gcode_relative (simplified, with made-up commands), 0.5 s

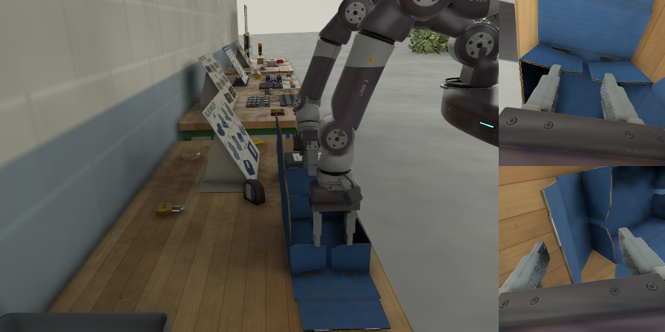R 472 -175 98, 2 56 -83, 0 83 56, 94. L 473 137 83, -1 0 -100, 100 0 -1, 55. Base. Camera 629 848 505, 1 -94 -34, -100 0 -4

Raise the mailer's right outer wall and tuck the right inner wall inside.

T1 G91 G1 X0.1 Y-9.9 Z14.2 A-10.3 B-0.1 C-0.1 S93.9
T2 G91 G1 X-0.1 Y2.3 Z-0.3 A0.0 B0.0 C0.0 S56.4
